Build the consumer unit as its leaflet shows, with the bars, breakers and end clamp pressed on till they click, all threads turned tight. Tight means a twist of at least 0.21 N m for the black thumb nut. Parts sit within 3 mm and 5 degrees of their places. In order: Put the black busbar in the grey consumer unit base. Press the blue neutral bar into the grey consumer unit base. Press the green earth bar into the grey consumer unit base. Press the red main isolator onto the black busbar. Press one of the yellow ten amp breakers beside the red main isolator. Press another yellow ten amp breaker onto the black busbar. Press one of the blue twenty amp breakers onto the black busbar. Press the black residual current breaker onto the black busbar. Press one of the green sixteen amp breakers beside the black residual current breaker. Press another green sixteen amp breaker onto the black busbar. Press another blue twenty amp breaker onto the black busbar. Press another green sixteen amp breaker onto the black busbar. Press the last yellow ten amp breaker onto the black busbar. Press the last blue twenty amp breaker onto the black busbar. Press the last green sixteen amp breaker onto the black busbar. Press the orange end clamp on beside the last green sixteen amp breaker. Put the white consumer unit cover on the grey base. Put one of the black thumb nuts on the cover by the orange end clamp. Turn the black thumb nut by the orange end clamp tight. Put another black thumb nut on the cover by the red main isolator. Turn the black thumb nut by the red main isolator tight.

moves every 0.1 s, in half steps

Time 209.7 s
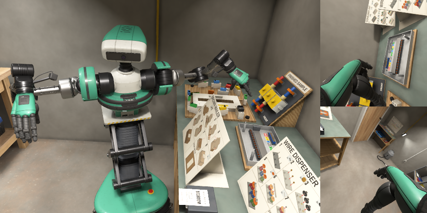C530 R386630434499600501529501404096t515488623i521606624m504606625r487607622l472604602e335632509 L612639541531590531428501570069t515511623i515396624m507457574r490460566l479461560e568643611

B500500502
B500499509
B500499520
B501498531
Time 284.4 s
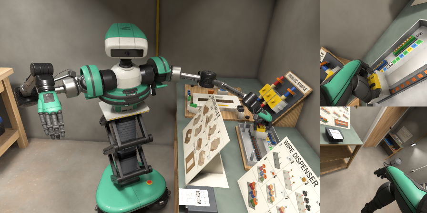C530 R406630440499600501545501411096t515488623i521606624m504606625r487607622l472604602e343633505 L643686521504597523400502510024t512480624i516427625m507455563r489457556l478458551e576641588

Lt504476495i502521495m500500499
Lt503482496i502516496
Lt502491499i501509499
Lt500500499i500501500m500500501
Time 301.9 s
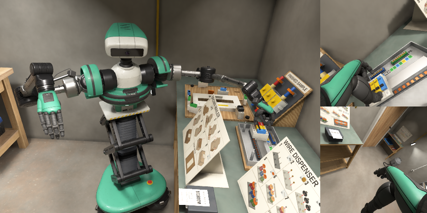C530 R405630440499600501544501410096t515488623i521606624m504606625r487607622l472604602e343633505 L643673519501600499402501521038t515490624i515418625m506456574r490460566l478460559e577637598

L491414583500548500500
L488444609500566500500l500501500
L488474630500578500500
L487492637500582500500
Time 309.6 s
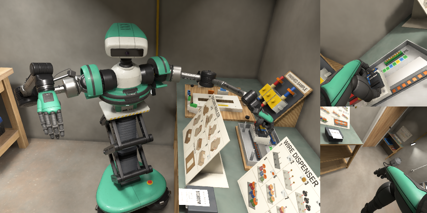C530 R405630441499600500544501410096t515488623i521606624m504606625r487607622l472604602e343633505 L642685511501600499401501515025t515480624i515426625m507455562r490457556l478458551e576641591

L501498502
L501516502
L501532502
L499542503
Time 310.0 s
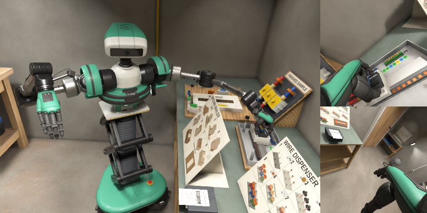C530 R404630441499600500544501410096t515488623i521606624m504606625r487607622l472604602e343633505 L642686511502600497401502515025t515480624i515426625m507455562r490457556l478458551e576642591

L501548502t502475494i503524494
L503548501t502470492i504529492
L504544503t503466489i505534488
L504520503t503465489i505535488
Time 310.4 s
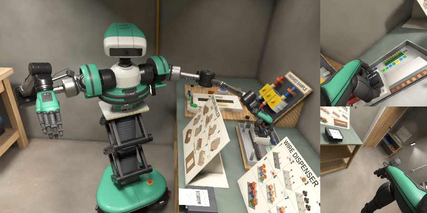C530 R404631441500600500544500410096t515488623i521606624m504606625r487607622l472604602e343633505 L641686511501600497401501515024t515479624i515425625m507455562r490457556l478458551e576642591

L504498503
L504492503t503467489i505534489
L502494504502498499500t503470491i505529491
Lt503475494i504522495
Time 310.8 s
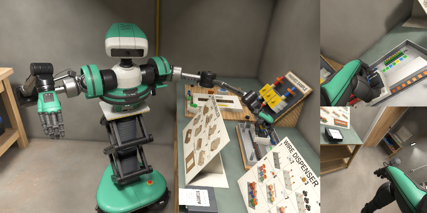C530 R405631440499600501544501410096t515488623i521606624m504606625r487607622l472604602e343633505 L642686511500600499401501515024t514480624i514427625m507455562r490457556l478458551e576642591

Lt502481496i503516497
Lt501488498i501511498
Lt500496499i500504499
Lt499500500i499500500
Lt499500500i499499500
Lt499501500i499499500
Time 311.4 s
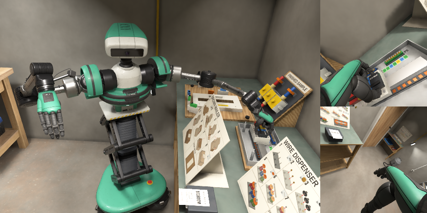C530 R405630441499600500544501410096t515488623i521606624m504606625r487607622l472604602e343633505 L642686511501600499401501514028t515483624i515425625m507455562r490457556l478458551e576642591

Lt500501500i500498500
Lt500506500i500494500m500501502r500501501l500501501
Lt500508500i500492500m500501506r500501502
Lt500506500i500495500m500500507r500502506l501502505
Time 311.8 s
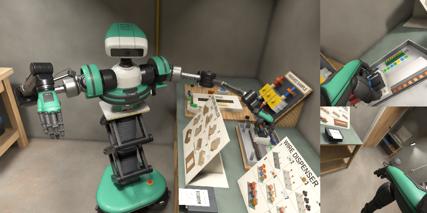C530 R405630441499600500544501410096t515488623i521606624m504606625r487607622l472604602e343633505 L642685512501600499401501514033t515486625i514421625m507456563r490457556l478459551e576642591

Lt500502500i501498500m500500506r500501504l501501504
Lm500500506r500501507
Lr500501505l501501503
L500496500r500501503
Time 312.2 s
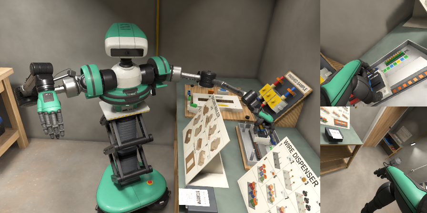C530 R405630441499600500544501410096t515488623i521606624m504606625r487607622l472604602e343633505 L642685511501600499401501514038t515490625i515417625m507456573r490460564l479460556e576642591

L500478500m500500502r500500502l500501502e502486499
L501454506500498500500l500500502
L504432534500486500500
L508424568501472502500
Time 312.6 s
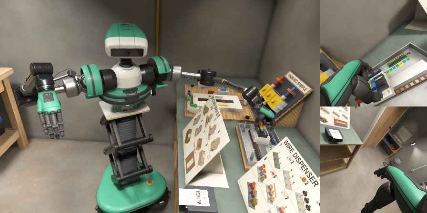C530 R405630441499600500544501410096t515488623i521606624m504606625r487607622l472604602e343633505 L642678514501600499401501510038t515490625i515417625m507456574r490460566l479461559e577639592

L511424596501462502500
L511434609501456502500
L510452621500450500500
L506472627501446502500
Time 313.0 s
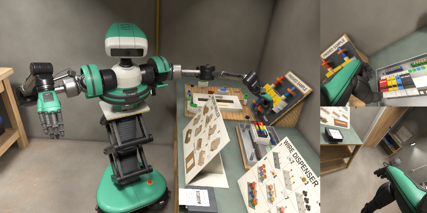C530 R405630441499600500544501410096t515488623i521606624m504606625r487607622l472604602e343633505 L645664535501600499402501481038t515490625i515417625m507456575r490460566l479461559e577635602

L502488631501446502500
L498498633501444502500
L494502633501444502500
L488502632501442502500
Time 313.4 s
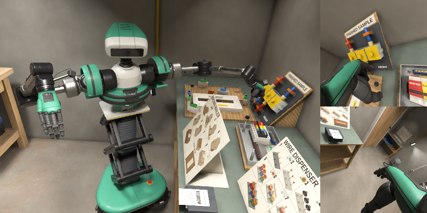C530 R405630441499600500544501410096t515488623i521606624m504606625r487607622l472604602e343633505 L645662558501600499414501449038t515490625i515417625m507456575r490460566l479461559e574632616

L484500632501442502500
L479502630502440504500
L474502630502440504500
L469502628501438502500e473488552
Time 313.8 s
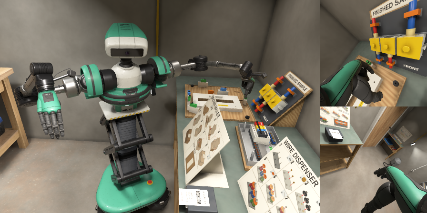C530 R405630441499600500544501410096t515488623i521606624m504606625r487607622l472604602e343633505 L640663587501600500446500416038t515490625i515417625m507456575r490460566l479461559e569628628

L464502628501436502500e466482553
L459504626499432503500e463468550
L454502626502430504500e461446542
L450500622502428504500e460440536
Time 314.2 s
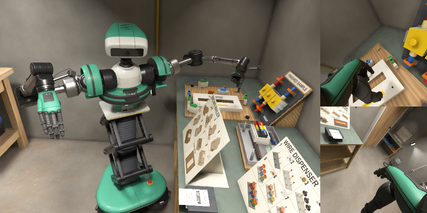C530 R405630441499600500544501410096t515488623i521606624m504606625r487607622l472604602e343633505 L632663613501600500489500401038t515490625i515417625m507456575r490460566l479461559e561622638

L447500617501424502500e460438527
L445500613499422503500e463436519
L446500606499420503500e467436506
L447498599499418503500e475436495
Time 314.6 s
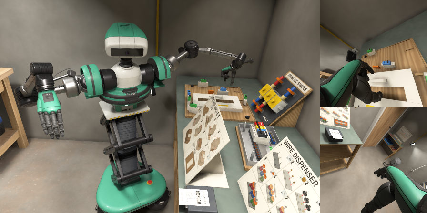C530 R405630441499600500544501410096t515488623i521606624m504606625r487607622l472604602e343633505 L621663636500600500543500409038t515490625i515417625m507456575r490460566l479461559e553609643

L452500587499418503500e486444482
L457500578499420503500e498454474
L465502567499422503500e509470469
L474500558501426502500e518486469
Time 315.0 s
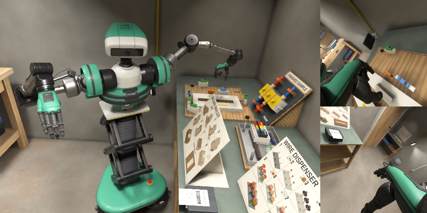C530 R405630441499600500544501410096t515488623i521606624m504606625r487607622l472604602e343634505 L613663653500600500585500447038t515490625i515417625m507456575r490460566l479461559e552599638

L482498543500440500500e519496477
L488500529498458501500e516504483
L494500514498478501500
hold
